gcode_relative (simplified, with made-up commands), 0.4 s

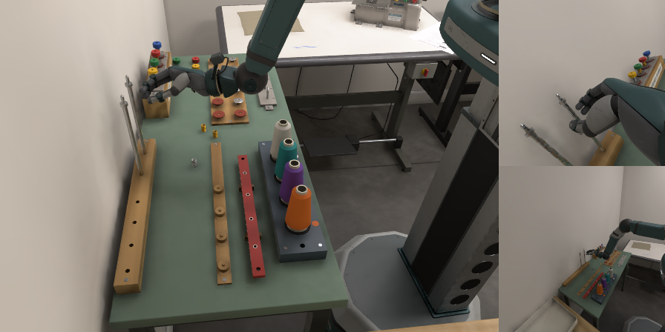R 783 -119 1033, 88 42 -24, 43 -90 1, 23, tips 15 28 124, 21 66 125, 4 65 125. Base. Camera 669 683 1513, -11 -74 -67, -99 14 0

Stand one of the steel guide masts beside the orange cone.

G91 G1 X4.8 Y-2.7 Z0.3 A1.1 B-0.7 C-0.4 S22.8
